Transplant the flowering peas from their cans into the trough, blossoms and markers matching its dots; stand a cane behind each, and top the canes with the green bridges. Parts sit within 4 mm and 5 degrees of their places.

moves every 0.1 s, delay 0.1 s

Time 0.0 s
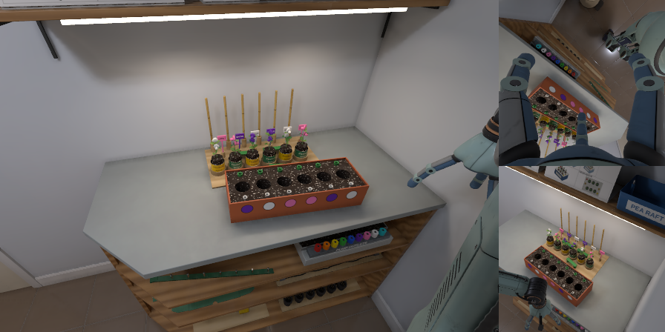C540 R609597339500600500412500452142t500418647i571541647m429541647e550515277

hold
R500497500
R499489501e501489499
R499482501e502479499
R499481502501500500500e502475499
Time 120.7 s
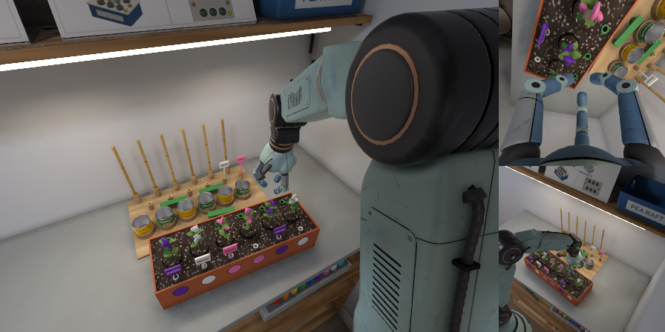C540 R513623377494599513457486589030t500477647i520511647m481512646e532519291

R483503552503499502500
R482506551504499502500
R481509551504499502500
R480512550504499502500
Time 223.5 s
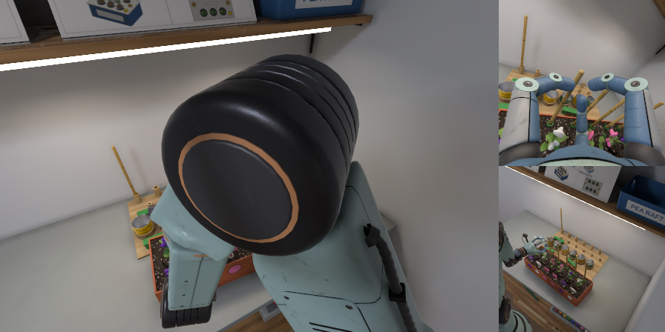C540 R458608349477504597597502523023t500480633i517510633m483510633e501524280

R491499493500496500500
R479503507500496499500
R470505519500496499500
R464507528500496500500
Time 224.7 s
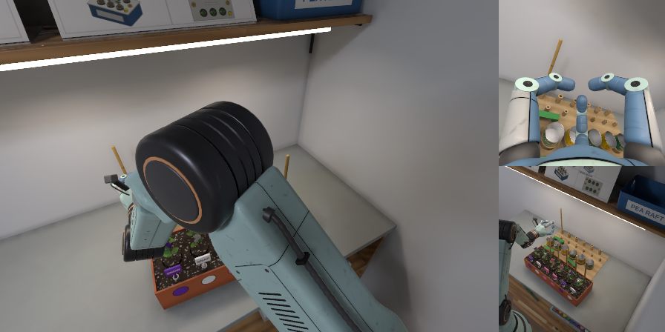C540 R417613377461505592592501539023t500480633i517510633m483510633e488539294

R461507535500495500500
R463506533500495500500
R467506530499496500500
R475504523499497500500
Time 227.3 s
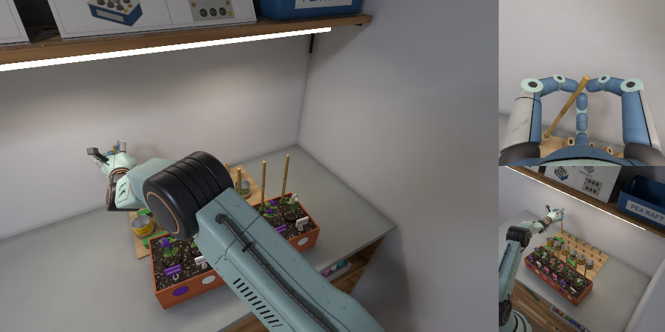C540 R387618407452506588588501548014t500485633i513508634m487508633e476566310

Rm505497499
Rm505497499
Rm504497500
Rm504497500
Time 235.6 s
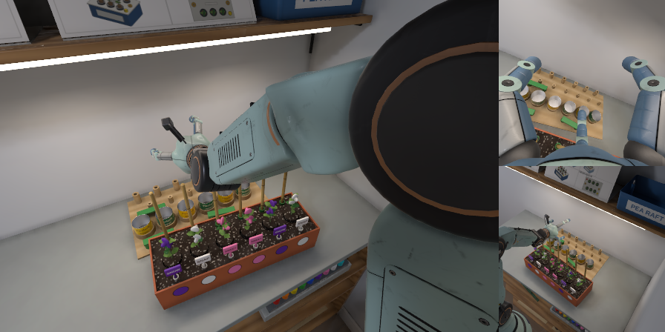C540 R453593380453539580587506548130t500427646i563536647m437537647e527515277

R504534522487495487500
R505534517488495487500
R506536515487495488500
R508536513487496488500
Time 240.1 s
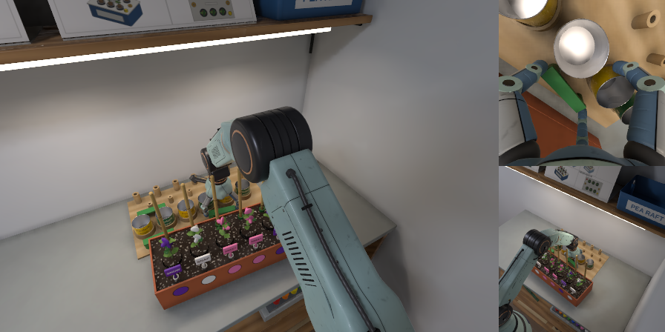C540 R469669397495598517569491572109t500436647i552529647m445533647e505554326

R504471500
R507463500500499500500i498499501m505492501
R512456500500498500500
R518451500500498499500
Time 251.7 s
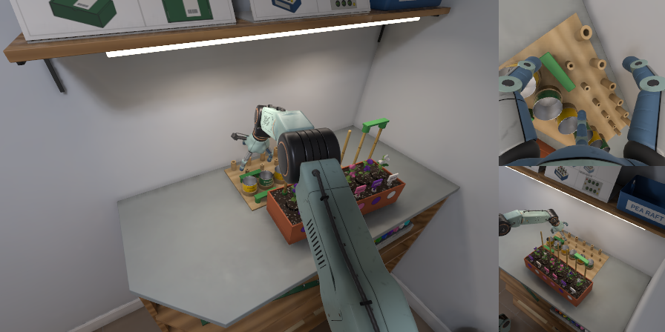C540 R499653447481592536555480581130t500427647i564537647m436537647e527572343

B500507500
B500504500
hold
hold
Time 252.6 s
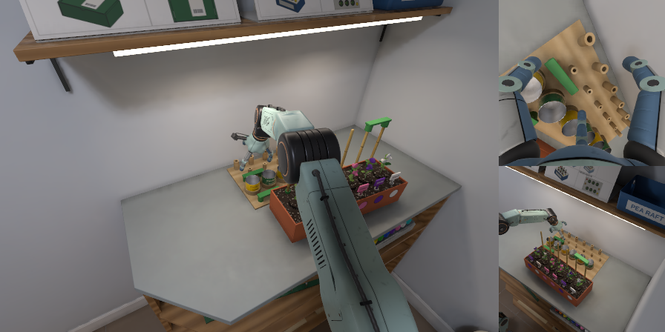C540 R499653447481591536555480581130t500427647i564537647m436537647e526572342

hold
hold
hold
R499507501
R498514502
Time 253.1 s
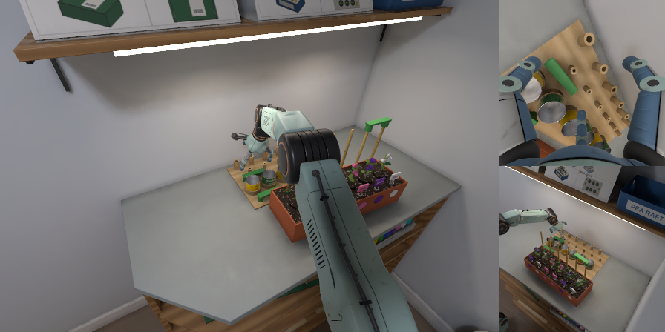C540 R499653448481591536555480581130t500427647i564537647m436537647e526573343

R497519502
R497521503
R498521503
R499520502
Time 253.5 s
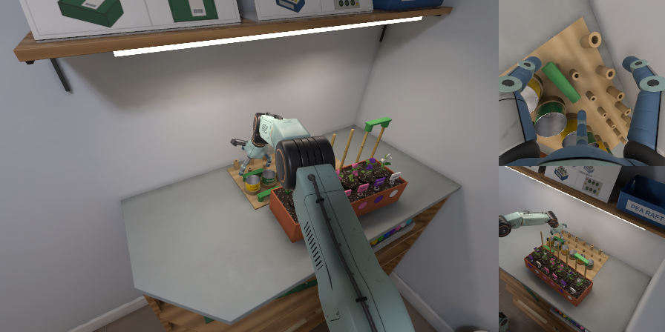C540 R498662449481592536555480581130t500427647i564537647m436537647e525578344

R499515502
R499511502
R499505501
R500502500
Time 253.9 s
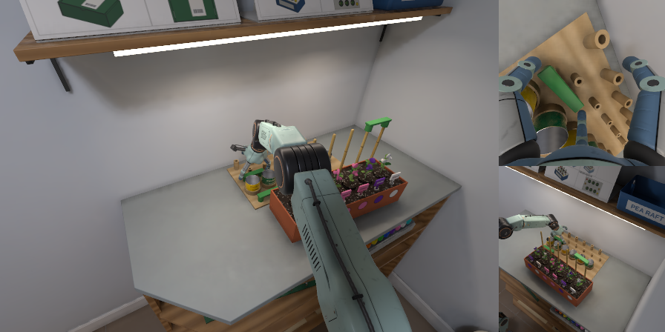C540 R497668449481592536555480581130t500427647i564537647m436537647e525583346

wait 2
Rt500514500i490494500m510494500
hold
Ri490494500m510494500
Rt500497501i500500501m501499501
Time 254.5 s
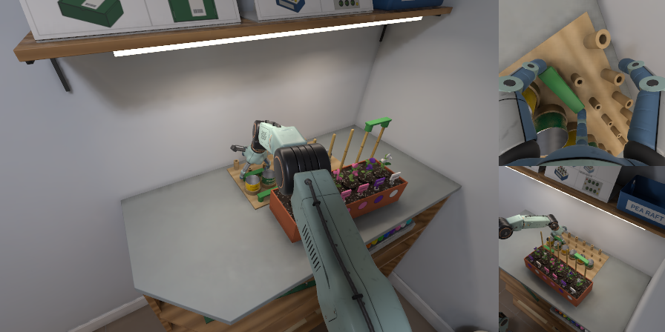C540 R497668449481592536555480581114t500436647i556532647m443534647e525584346

Rt500499501i497499501m505495502
Rt500501501i498499501
Rt500506500i494497500m506495500
Rt500508500i495497500m505495500
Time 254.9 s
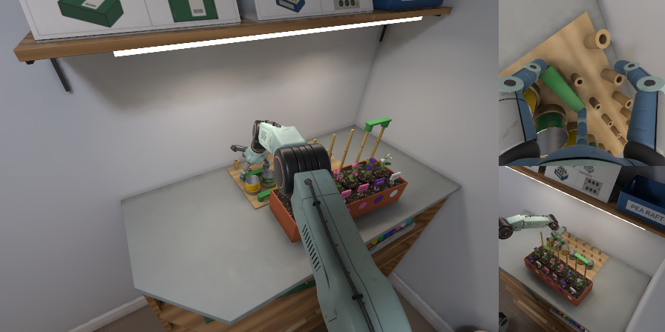C540 R497668449481591536555480581111t500434647i553531648m445533648e525584346

Rt500508500
Rm505493500
Rm506492500
R500495500
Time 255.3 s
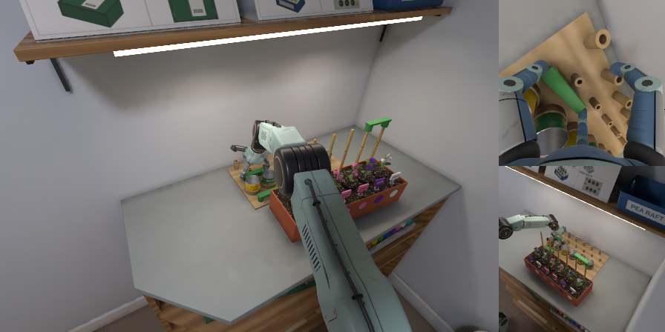C540 R497668449481591536555480581106t500437647i548528648m445534647e525584346

R500487500
R502478499
R505471498
R512467495500501500500
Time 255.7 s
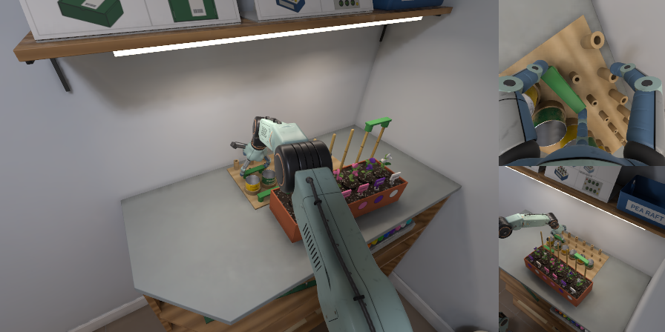C540 R498663449481591536555480581106t500437647i548528648m445534646e525580345

R522463492
R531460489t500505500i499499500m505491501
R535461488499501500500
R536463488
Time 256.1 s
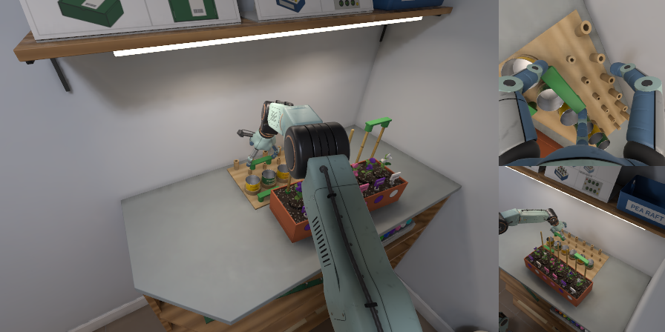C540 R506647446481591536556480580106t500436647i548528648m445533646e530566340

R536464487499501500500
R537463487
R537464487500501500500
R537464487
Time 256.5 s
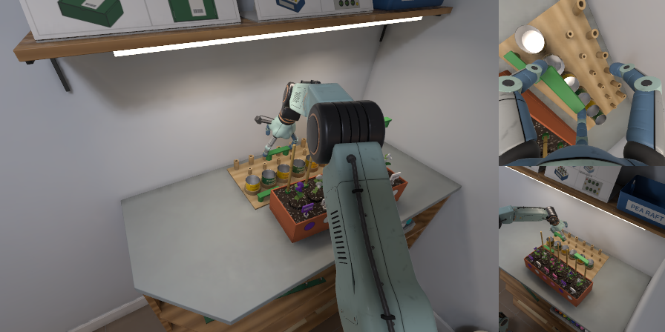C540 R522631441482591536557480579106t500436646i547527648m444532647e537553334

R536464487499501499500
R537464487499501499500
R537464487500501500500
R537463487500501500500
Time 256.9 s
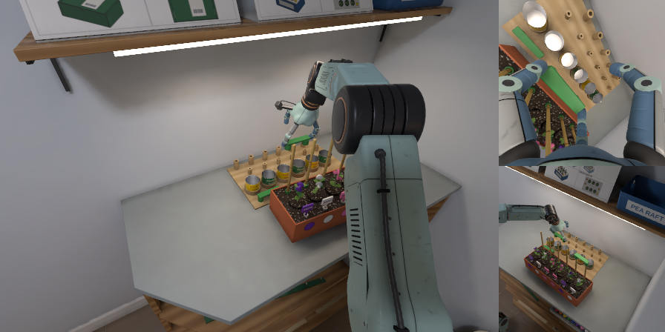C540 R539615435482592536558480579106t500436646i547527648m444532647e544544327

R537463487
R538466486499501500500
R539469485499502500500
R540475483
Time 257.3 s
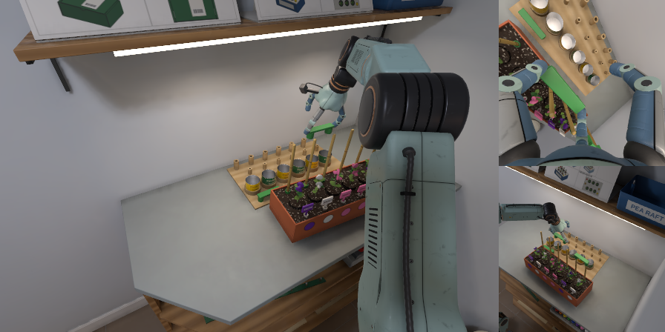C540 R555599430483591537560480578106t500436646i547527648m444532647e551538321

R539483480500501500500
R533494481500501500500
R523502486
R513505492
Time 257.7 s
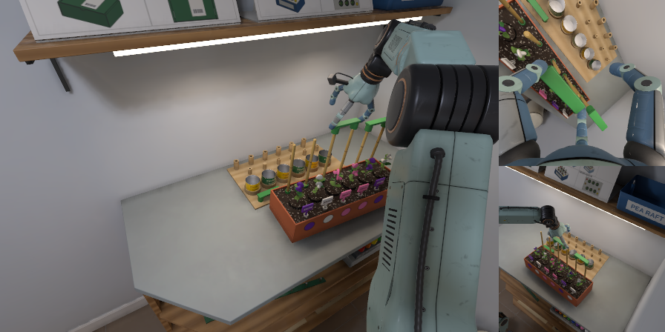C540 R571592422483591537561480577106t500436646i547527648m444532647e556534316

R504503497
hold
hold
hold
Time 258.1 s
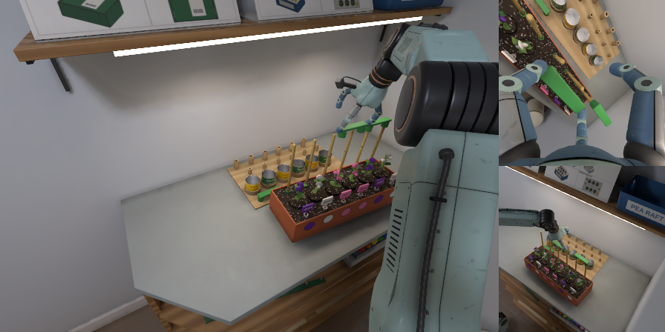C540 R575593420483591537561480577106t500436646i547527648m444532647e557533314

hold
R498500506499500499500
R495501512
R493502515498500499500
R493502514
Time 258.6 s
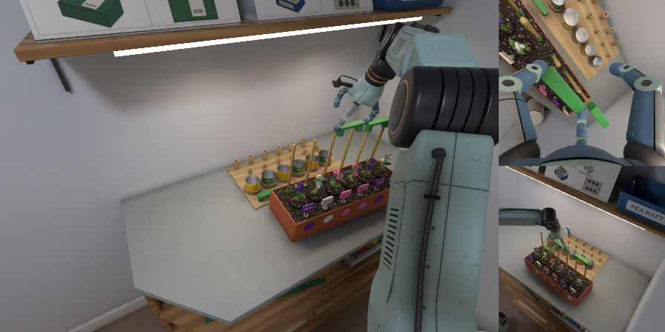C540 R573593423484592536561481577106t500436646i547527648m444532647e557536317

R495504510
R498505504
R500507501
R500507500
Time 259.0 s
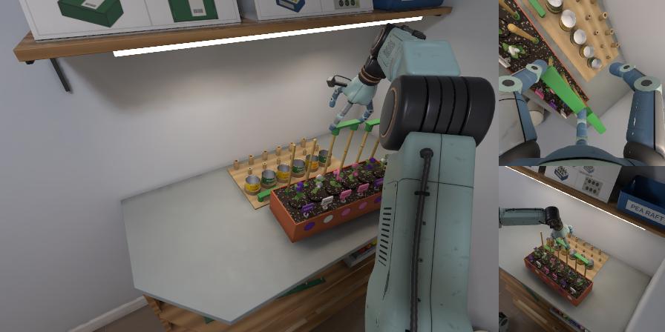C540 R572595426485593534561481577106t500436646i547527648m444532647e557540321

R500508500
R500509500
R500510500
R501509500
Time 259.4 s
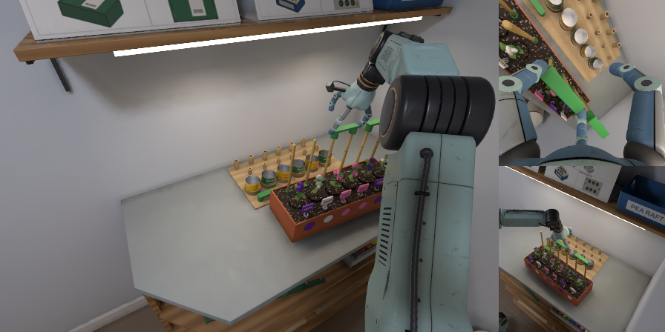C540 R572599426485593535561481577106t500436646i547527648m444532647e557539321

R500506499
hold
R500500500
hold
Rt501505501m504494501
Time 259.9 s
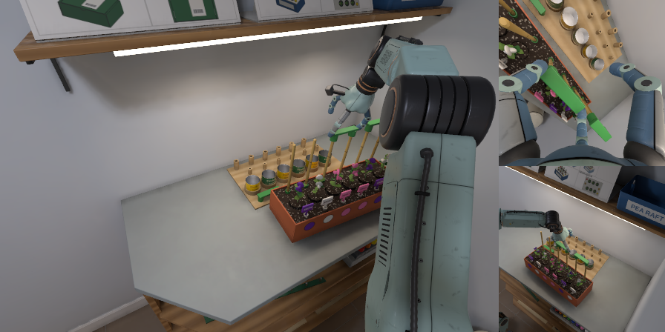C540 R572601426485593535561481577106t500436646i547527648m444532647e557539321

Rt500502500m501498500
Rt500499500i501501500m499501500
Rt500497500i503502500m497501500
Rt500495500i505503500m496502500
Rt500493500i511506500m493503500
Rt500496500i510506499m497502500
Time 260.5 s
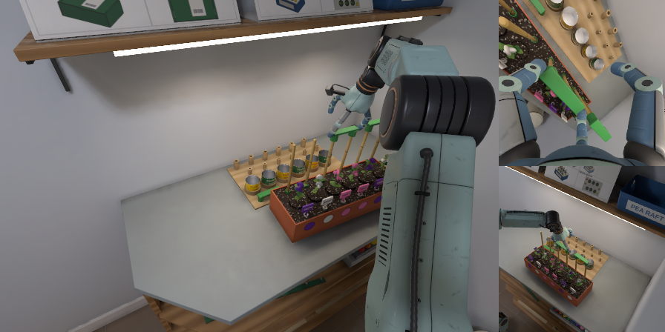C540 R572601426485593534561481577112t500433647i550529648m441534646e557539321

Rt500499500m501500500
Ri504502499m502499500
hold
hold
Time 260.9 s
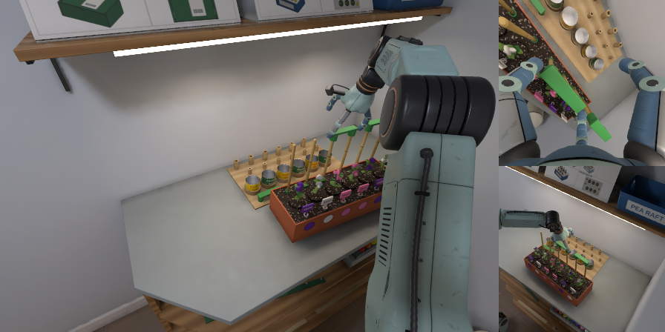C540 R572601426485593535561481577124t500429647i560534647m439535647e557539321

hold
hold
R503497494t500498500i503502500m498501500
R507493487
R508490484t500498500m498501500
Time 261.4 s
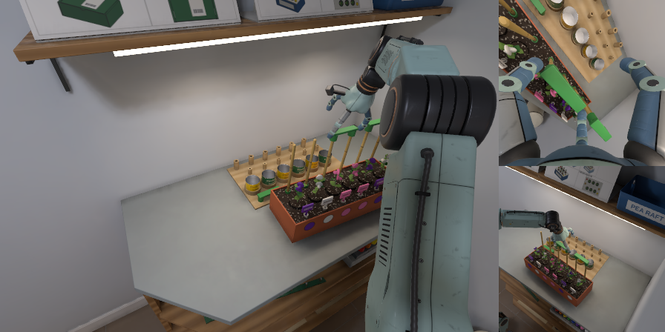C540 R572601425485593535561481577125t500429646i561535647m439535647e557539320

R505489487499500500500
R496487496497500499500
R485486506496499498500
R471491515495499498500
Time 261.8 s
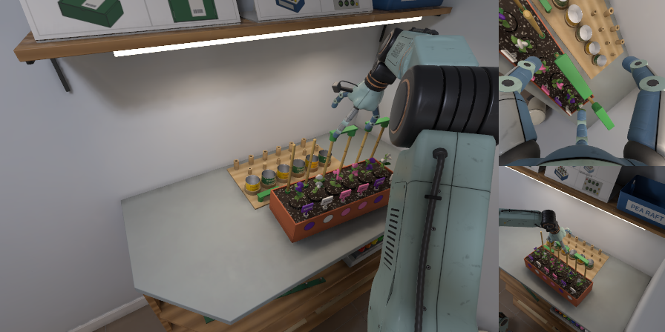C540 R574596421485593533561482577130t500427646i563536647m437536647e557535317

R461499519495499497500
R457512516495499497500
R458524511494499497500
R463532504494499498500
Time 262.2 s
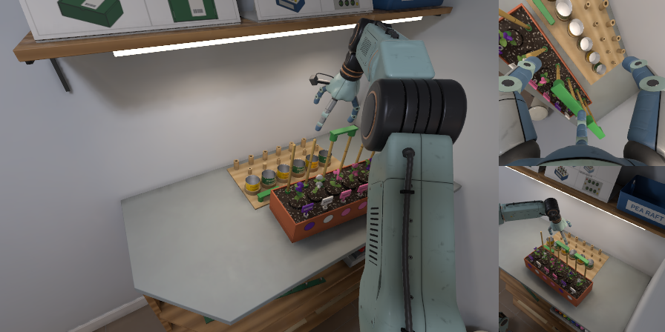C540 R559596427489596526559486580130t500427646i563536647m437536647e551542325

R466538501495499498500
R469540498496499498500
R470542496496498498500
R471542496496498498500
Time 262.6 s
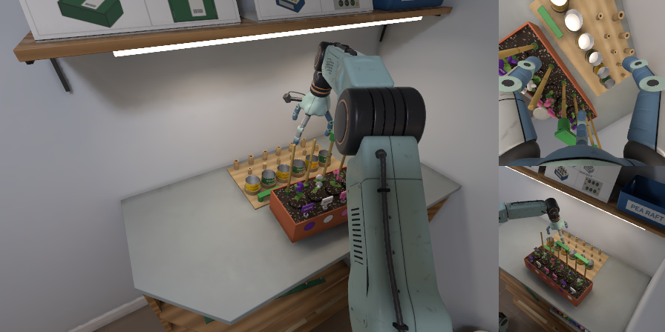C540 R543611427492598518557490581130t500427646i563536647m437536647e544546329

R471542496495499498500
R471543496495499498500
R471542496495499498500
R471543496495499498500
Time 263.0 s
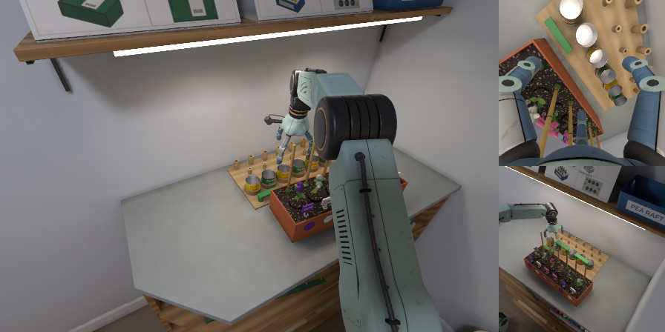C540 R531630425495599511555494583130t500427646i563536647m437536647e537551333

R472542496495499498500
R473540496495499498500
R476534497496499498500
R482526497
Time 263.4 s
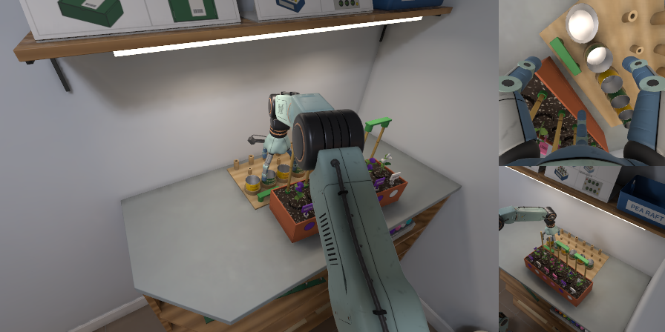C540 R518648423498600503554499584130t500427646i563536647m437536647e530561338

R488517498499500499500
R494508499
hold
hold
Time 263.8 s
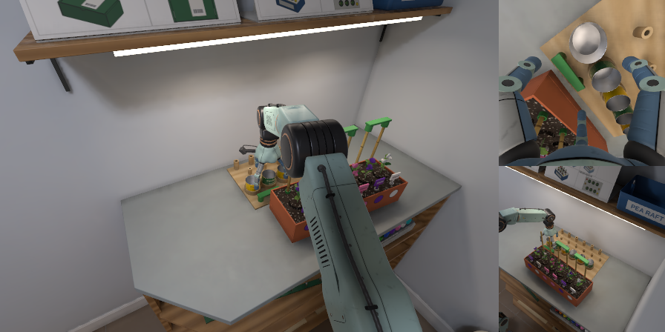C540 R513657422500600500553500585130t500427646i563536647m437536647e527566340

hold
hold
R500507501499499500500
R499514501
R498519501500499500500
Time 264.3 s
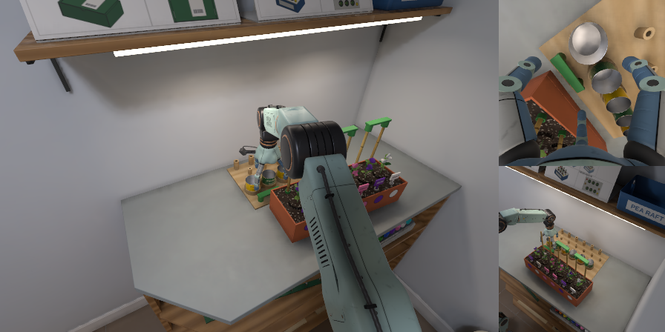C540 R513659422500600499553500585130t500427646i563536647m437536647e527567341

R498520501
R499521500500499500500
R500519501
R500516501
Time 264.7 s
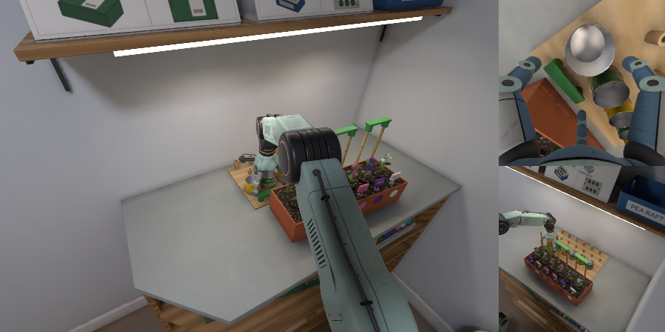C540 R512667422500600499551500586130t500427646i563536647m437536647e526572342

R500511500
R500505499
hold
R500500500
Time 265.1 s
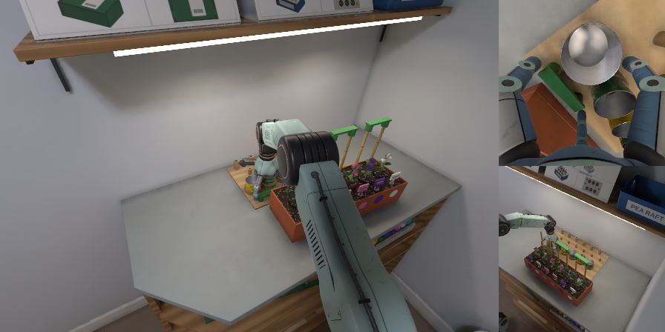C540 R512671422500600499551500586130t500427646i563536647m437536647e526575343

hold
Rt500508500i495497500m505497500
Rt500514500i490494500m511494500
Rt500512500i490494500
Rt500499500i499500500m501499500
Rt500499501i498499501m504495502
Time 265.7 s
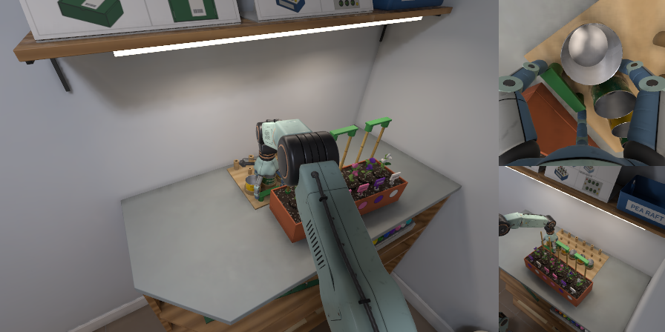C540 R512671422500600500551500586112t500437646i555532647m444534646e526575343

Rt500501501i498499501m505494502
Rt500506501i494496501m507494501
Rt500508500i494497500
Rt500508500i495497500m506495500
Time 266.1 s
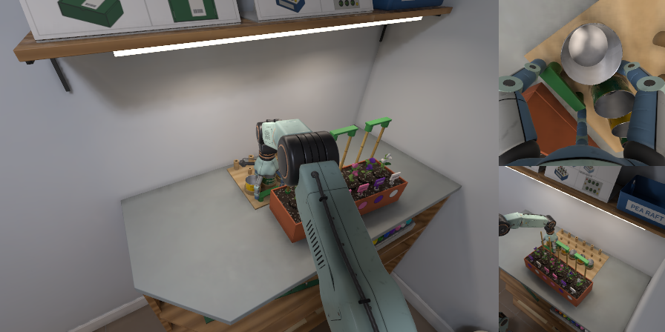C540 R512671422500600499551500586111t500434647i553530648m445532647e526575343

hold
Rm506492500
R500499500
R500491500
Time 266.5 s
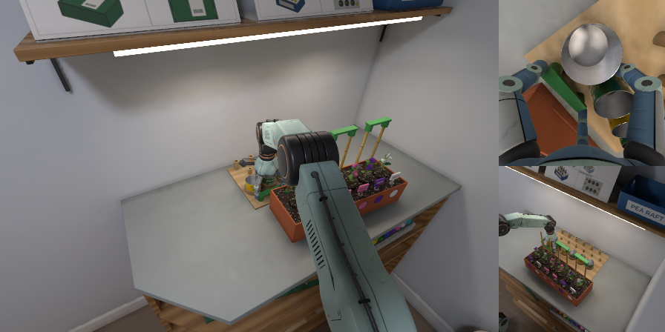C540 R512671422500600499551500586106t500436647i548528648m446533647e526575343

R500483500
R500480499
R499479497
R497474492m505491501
